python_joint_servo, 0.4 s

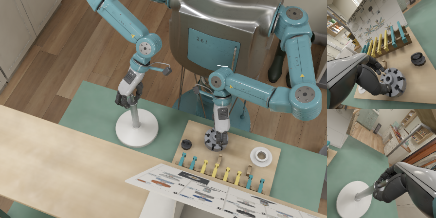R joints 139 34 -124 124 79 -77 113, 469 -176 204, -1 1 -100, 89 -45 -1, 29, tips 15 25 124, 21 69 125, 4 68 124. L joints 98 27 -107 129 53 -103 134, 412 125 69, 0 0 -100, -86 -50 0, 41, tips 15 -18 124, 21 -75 125, 5 -75 125. Torso joints 299. Base. Camera 1098 232 1400, -46 -21 -86, -38 92 -2
right.servo_j([2.431, 0.586, -2.171, 2.161, 1.378, -1.341, 1.979])
right.gripper.move(0.029)
right.move_thumb(0.015, 0.025, 0.124)
right.move_index(0.021, 0.069, 0.125)
right.move_middle(0.004, 0.068, 0.124)
left.servo_j([1.717, 0.475, -1.871, 2.260, 0.923, -1.792, 2.334])
left.gripper.move(0.041)
left.move_thumb(0.015, -0.018, 0.124)
left.move_index(0.021, -0.075, 0.125)
left.move_middle(0.005, -0.075, 0.125)
torso.move(0.299)
base.move(0.000, 0.000, 0.000)

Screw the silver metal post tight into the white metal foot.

right.servo_j([2.363, 0.316, -2.175, 1.824, 1.782, -1.659, 2.580])
right.gripper.move(0.014)
right.move_thumb(0.018, 0.044, 0.119)
right.move_index(0.020, 0.058, 0.122)
right.move_middle(0.004, 0.066, 0.123)
left.servo_j([1.717, 0.474, -1.871, 2.257, 0.924, -1.791, 2.333])
left.gripper.move(0.042)
left.move_thumb(0.016, -0.018, 0.124)
left.move_middle(0.005, -0.074, 0.125)
